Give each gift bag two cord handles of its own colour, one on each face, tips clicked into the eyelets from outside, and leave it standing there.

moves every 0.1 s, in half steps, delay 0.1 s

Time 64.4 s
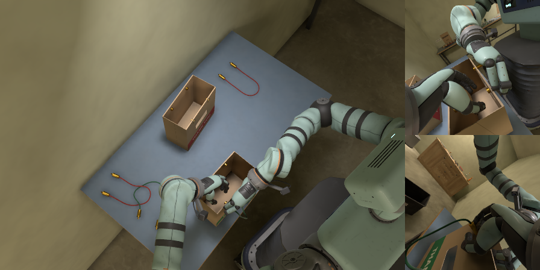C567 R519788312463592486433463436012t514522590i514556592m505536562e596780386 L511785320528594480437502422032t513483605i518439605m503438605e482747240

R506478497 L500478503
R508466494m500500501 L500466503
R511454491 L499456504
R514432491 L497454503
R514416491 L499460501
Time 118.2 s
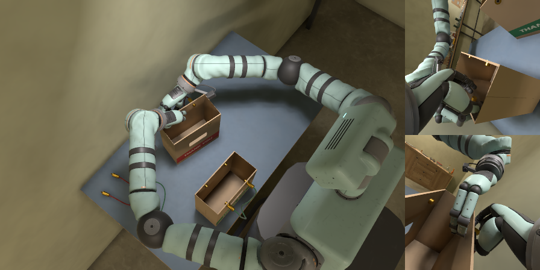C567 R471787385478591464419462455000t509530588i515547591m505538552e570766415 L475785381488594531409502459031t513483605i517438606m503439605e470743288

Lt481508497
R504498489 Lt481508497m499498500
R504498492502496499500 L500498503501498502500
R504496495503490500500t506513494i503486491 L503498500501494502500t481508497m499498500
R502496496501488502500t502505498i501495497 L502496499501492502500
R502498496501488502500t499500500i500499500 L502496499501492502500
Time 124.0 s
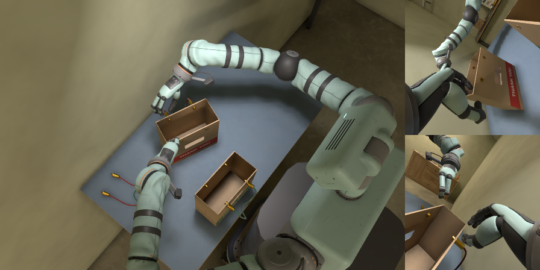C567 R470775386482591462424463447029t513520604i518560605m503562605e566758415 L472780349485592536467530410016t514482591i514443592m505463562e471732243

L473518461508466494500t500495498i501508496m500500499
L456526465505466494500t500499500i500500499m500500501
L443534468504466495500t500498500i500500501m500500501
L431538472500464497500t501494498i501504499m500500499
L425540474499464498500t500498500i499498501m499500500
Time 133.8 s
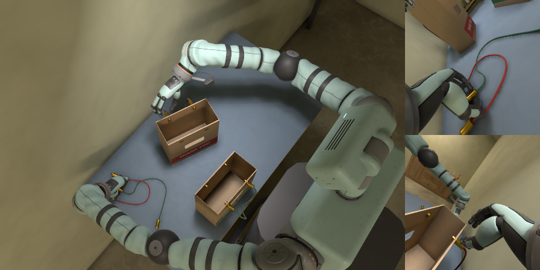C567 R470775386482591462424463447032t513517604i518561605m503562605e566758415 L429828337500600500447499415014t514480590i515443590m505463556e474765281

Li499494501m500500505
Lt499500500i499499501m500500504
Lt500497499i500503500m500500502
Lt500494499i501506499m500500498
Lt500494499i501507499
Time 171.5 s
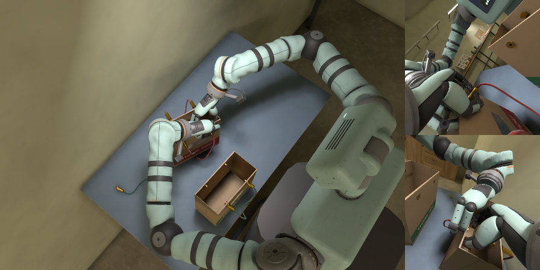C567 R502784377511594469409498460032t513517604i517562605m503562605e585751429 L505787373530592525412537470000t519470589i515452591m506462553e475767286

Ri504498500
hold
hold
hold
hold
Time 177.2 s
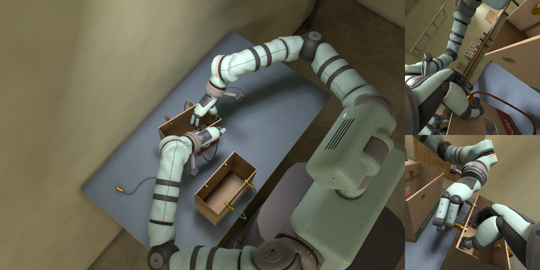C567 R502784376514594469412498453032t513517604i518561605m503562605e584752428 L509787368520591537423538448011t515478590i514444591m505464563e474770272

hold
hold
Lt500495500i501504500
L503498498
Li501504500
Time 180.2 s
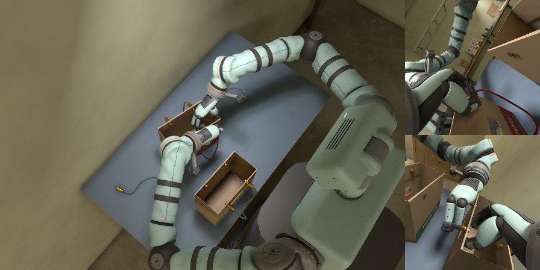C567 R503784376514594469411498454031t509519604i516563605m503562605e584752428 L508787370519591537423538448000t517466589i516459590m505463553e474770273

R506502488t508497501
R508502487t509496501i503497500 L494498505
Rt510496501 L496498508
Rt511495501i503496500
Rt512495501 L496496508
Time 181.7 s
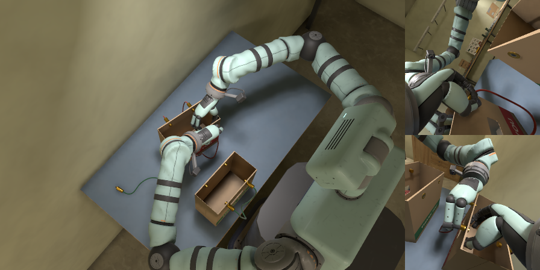C567 R503784377514594470411498454031t510518604i518563605m503562605e584752428 L508787371519591538423538448000t517466589i516459590m505463553e474770273

R511500494496494498500i503494499 L492494516500496500500
R510500500496492498500t519493500 L493494523498492501500
R510500507497490500500t519493500 L493496530498490501500
R510500513497488500500t520493500i503494500 L492496536501488502500
R511500517497486500500 L493496540501486502500
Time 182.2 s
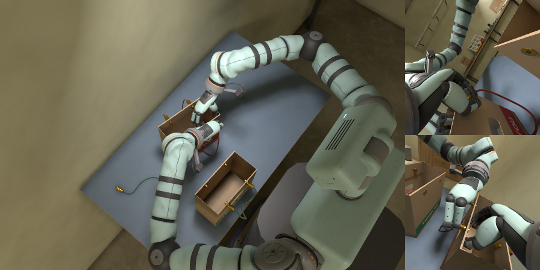C567 R502784381515594471414498448032t511517604i518562605m503562605e584752428 L509786375516591539427537443000t517466589i516459589m505463553e474770277

R510500520499484498500i503494500 L491498544500486500500
R510502523498484497500t520494500 L490498546500484500500
R511502524498484497500 L489498548500484500500
R511502524499484498500i502494499 L489498548500484500500
R510502523499484498500 L488500547500482500500
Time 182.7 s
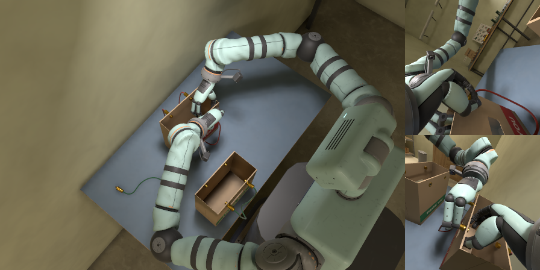C567 R502784391519594473422498437032t512518604i518562606m503562605e582752428 L510786386511591540435538434000t517466589i517459589m505463553e476769284

R510504523499484498500 L487500545500484500500
R509504521499486498500t520493499 L486500541500486500500
R509504516499488498500 L485500537501486502500
R510504513499490498500 L485500529501488502500
R510504507499492498500t519494500 L485500524500492500500
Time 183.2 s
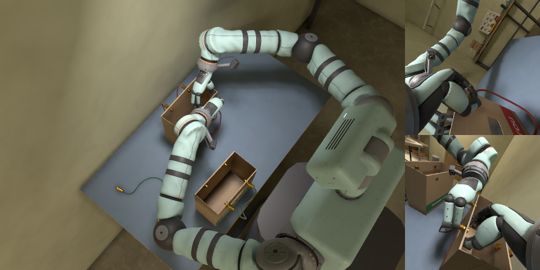C567 R502784399522594475430497429033t512516604i518561605m503562605e579751426 L510786395506591542443538427000t517466589i517459589m505463553e477768291

R511504502500494497500 L485500517498494501500
R509504498500492497500 L486500511
R505504496500486497500t518495500 L489500506
R500502497499482498500 L494500502
R500500500499482498500t515495499 L497500500
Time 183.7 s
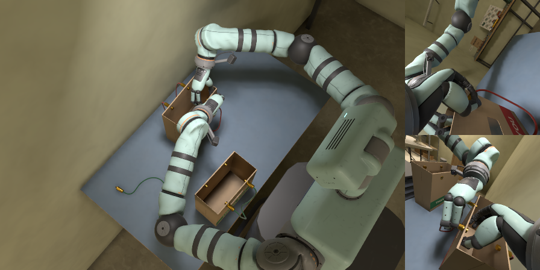C567 R501784401525594477439497421034t518515605i519560605m503562605e575751424 L510787397505591542445537425000t516466589i516459590m505463553e478768292

R502498499500484497500t512497499 L499498498
R502496499502490499500t508498499i501497499 L499498498
R502496499502494499500t504500500i501499499 L499498498t500491496i502507496
Rt501501500i501500500 L500498497t499499499i500499500m500500502
Rt499501500i500502500 Lt498508501i498489502m500501506
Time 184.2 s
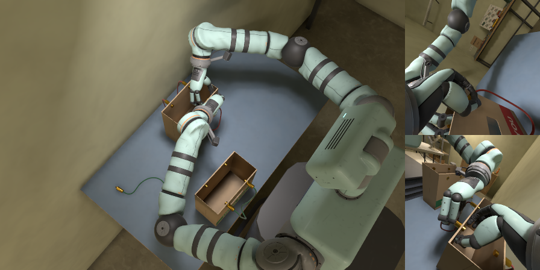C567 R500784401528594480445498417034t523513605i520557604m503562605e571749422 L510787397505591541445537425000t516466589i516458590m505463553e478768292

Rt498502501i499502501 Lt498512502i498485502
Rt497502501i499503501 Lt498513502i498485501
Rt497504500i500504501 Lt499507501i498487501m500500502
Ri499503500 Li499491500m500500504
Rt497504499 Lt500499499
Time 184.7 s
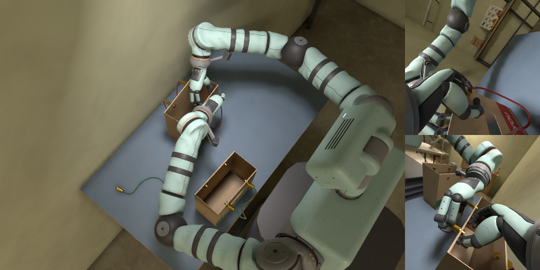C567 R501784401528594480445498417034t518515605i519561605m503562605e571749422 L510787397505591541445537425013t514478591i514441591m505464561e478768292

R503492498t496503499 L503490498
R500484497t496504499i499500500 L505480496i499499501
R497472500t496503500 L507466492500498500500
R496458501t497503500 L509452486500494500500i500501501
R498452501t498501500e486484491 L505454474499486498500i500502500
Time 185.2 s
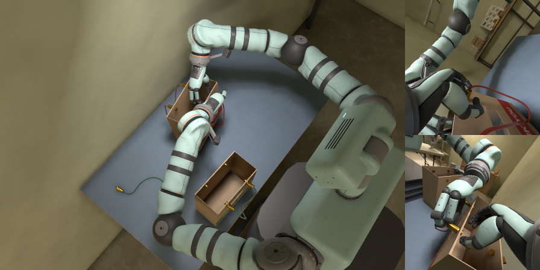C567 R500779402528594480445498417031t513518605i518562605m503562605e570746421 L511781395504591541447537424013t514477590i514440592m505464562e476764292

R498456501t500499500e486486491 L497464462498476497500i500503500
R499470498e488486494 L487482457496468495500
L481498459496464495500i500503499
Rt500499500 L480506460496464495500
L480508460496464495500i500502499
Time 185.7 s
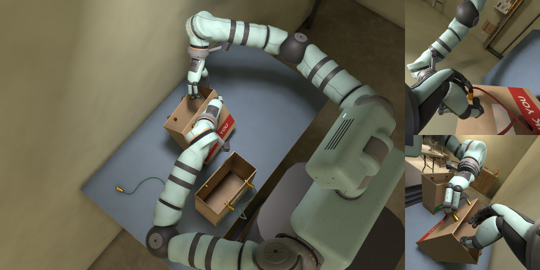C567 R499773402528594480445498417032t513518605i517562605m503562605e569744421 L506778384495592538476536410011t514477590i514443592m505464562e473764282

L481508462496464495500
L479508463498462497500i500502500
L480510460498462497500
L480512460498464494500
L475514461498464494500
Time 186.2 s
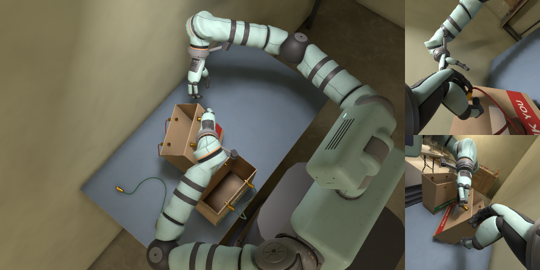C567 R499773402528594480445498417032t513517605i517562605m503562605e569744421 L501780374488593534506535407011t514477590i514442592m505464562e474768275

L475516461498464494500
L477518460498464494500
L475520461498462494500
L477514460498462494500i500501500
L480512460499464496500i500499500
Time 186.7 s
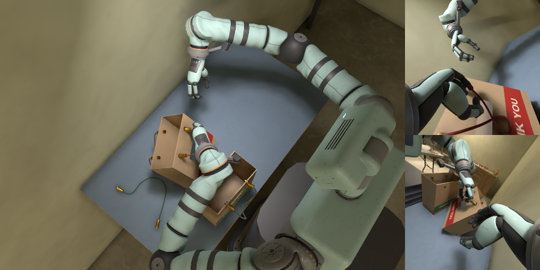C567 R499773402528594480445498417032t513517605i517562605m503562605e569744421 L493784364482594529540534415011t514477590i514444592m505463563e475773269

L473514465499464496500
L463516471501464494500
L441516482504466495500m500501499
L419516496504468495500i499501499
L403514508505472496500m500501498e497492492
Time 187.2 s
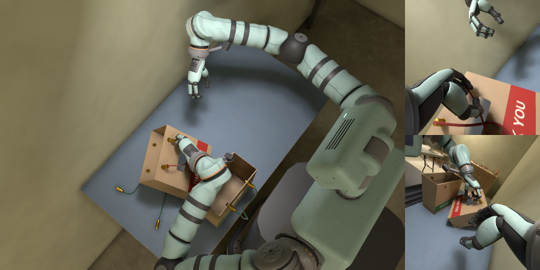C567 R499773402528594480445498417032t513517605i517562605m503562605e569744421 L477788358478594525568533435011t514477590i515445591m506463563e477777265

L401510518507476500500i499500500e494486499
L401506522508478501500e496488508
L400506523508478501500m499501499e497490515
L405508517507476500500i499498501
L416512509506470498500
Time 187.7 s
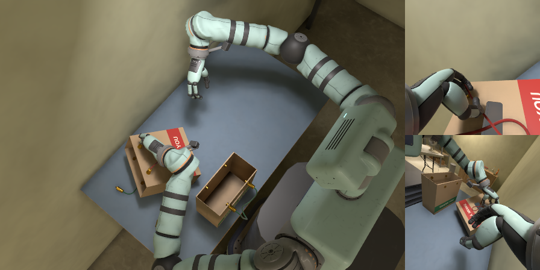C567 R499773402528594480445498417032t513517605i517562605m503562605e569743421 L452791363474593526580536452010t514477590i515445591m505464562e476774267

L436514498503466498500m499500500
L463516488501464494500
R504496499 L481516482501464492500i499497501
L489516478501464492500
L492518476501466492500e513518523
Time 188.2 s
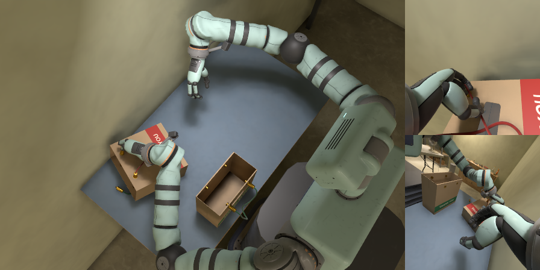C567 R499773402528594480445498417032t513517605i517562605m503562605e569743421 L441796360472594519593531482011t514477590i515444591m505464562e480780274

L492520476500466490500i498497501m500500501e513518523
L489524476502464489500e517520525
L488528474504464489500i498499501
L487532472504464489500
L485538471503464488500i498502500m500501498
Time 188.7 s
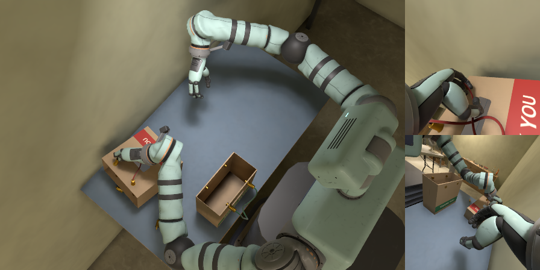C567 R500773403528594480445498417032t513517605i517562605m503562605e569744421 L439800353475596513596524514012t514477590i514441592m505463563e484785280

L487530472504464489500i499501499m500500499
L488536471506464491500t500498501i501504499m500500498
L487540470507464490500t500495500i501506499m500500497
L484546469507464490500t500492499i501508498e517514515
L481550469507462492500t499492499i500507499m500500497e515512513
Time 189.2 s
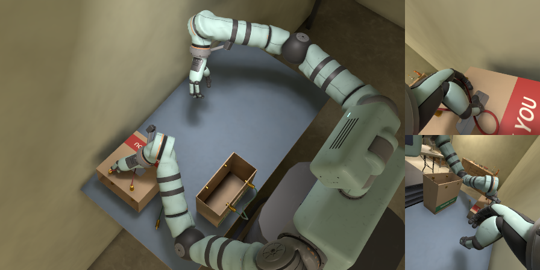C567 R501773403527594480445498417032t513517605i517562605m503562605e568744420 L436803348478597512588514546005t517474587i516449587m505464560e490789286

L480554467507462492500i500503502m500500497e517514512
L483556471506472491500t499497502i499499503
R492500496 L496502501500508500500i499499504m500500497
L498500507t498498503
Lt499496501i499500503m500500497
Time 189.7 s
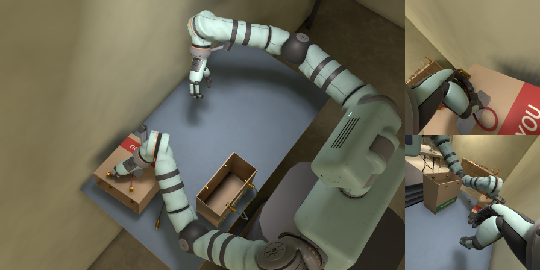C567 R499773402528594480445498417032t513517605i517562605m503562605e568744420 L434802345477597511582513555000t516470588i516452587m505463556e491790289

L500512497500500497500t499496500i499501502
Lm500500498
Lt499498500m500499498
Lt499500501i499499502m500499499
Li499498503m500499500
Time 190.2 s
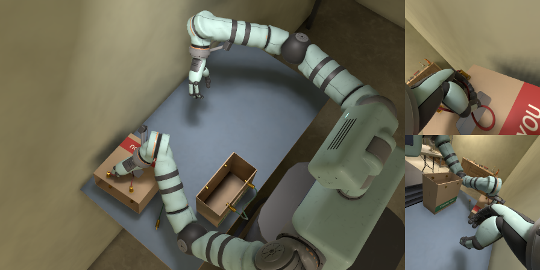C567 R500773402528594480445498417032t513517605i517562605m503562605e569744421 L435802346477597511582514556000t516467588i516454588m505463553e491790289

L498510497t499502502i499497503m500500502
L499506498m500500504
L499502498i499497503m500501504
L499494498m500500504
L499488498m500500503
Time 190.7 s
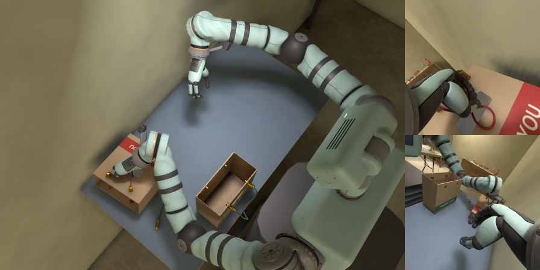C567 R499773402528594480445498417032t513517605i517562605m503562605e569744421 L434801345478597511582513556000t515468589i516452589m505464557e492790290

L502482499t500501501m500500503
L503476500t500501501i500499501m500500503e494488505
L503476500
L503482498
Lt500504500i500499500m500499503
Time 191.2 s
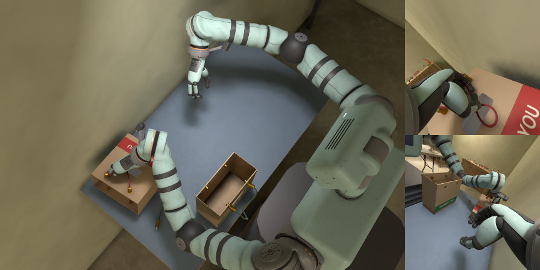C567 R499773402528594480445498417032t513517605i517562605m503562605e569744421 L434797345478597511582512555000t515469590i515449592m505464560e491788291

L502496499t500509501i499493500m500499503
Li499493500m500499504
Li499493500
Lt500502500i499496500
hold
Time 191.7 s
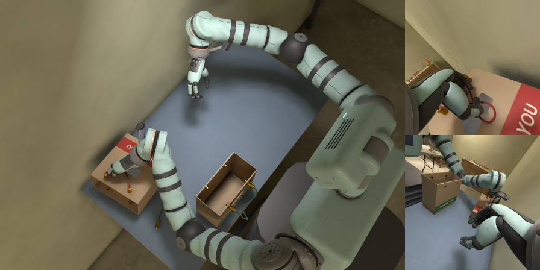C567 R499773402528594480445498417032t513517605i517562605m503562605e569744421 L434797345478597511582512555013t515478591i514441592m505463564e491788291

Lm500500499
hold
Lt499504499i499496499
L506496501502502499500t499510501i498490499
L508494504502506499500t498514502i497483501
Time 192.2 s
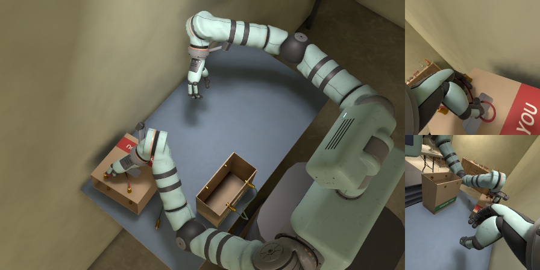C567 R499773402528594480445498417032t513517605i517562605m503562605e569744421 L435797346479597512583511554022t514483591i513435591m505463563e491789291

L508494504500508500500t499514504i498481503
L508494501500508500500i499487504
L510494503502510499500i500496503
L510494503500510497500t500502501i501502502
L511492502500510497500i501506501
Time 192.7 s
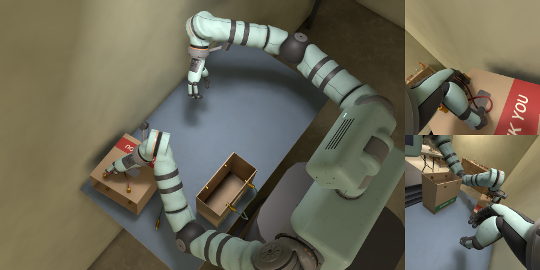C567 R499773402528594480445498417032t513517605i517562605m503562605e569744421 L436796347481597514587510548040t513495595i512421596m505463563e491789290

L511490502502512499500
L508492501502512499500
L507492500500512497500i500502500
L509492498500512497500
L510492497503512498500
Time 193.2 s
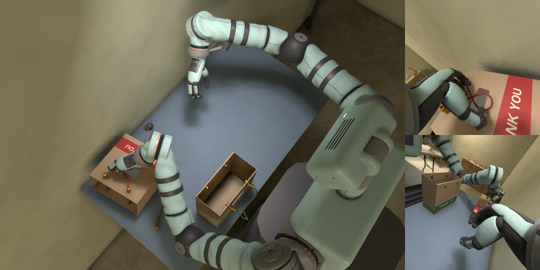C567 R499773402528594480445498417032t513517605i517562605m503562605e569744421 L438794347484597517592508538038t513495595i513426596m505463563e490789287

L509492496503512498500e489496483
L509488496500512497500e488494484
L509486496500514497500
L510482493500514497500
L513476490500516497500
